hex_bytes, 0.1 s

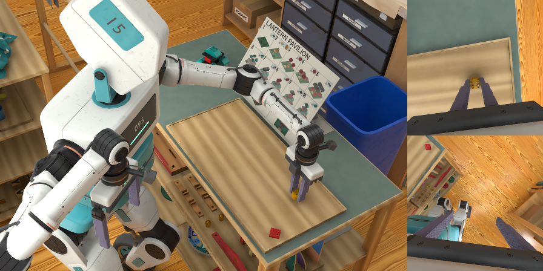R -170 1083 793, 0 100 0, -42 0 -91, 128. L 340 1366 1122, 0 100 0, 49 0 -87, 30. Base. Camera 2146, 2 70 71, 100 -3 0

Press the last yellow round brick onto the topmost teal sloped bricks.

8008008008008008000008087F67218037FD7F3FF4800800800
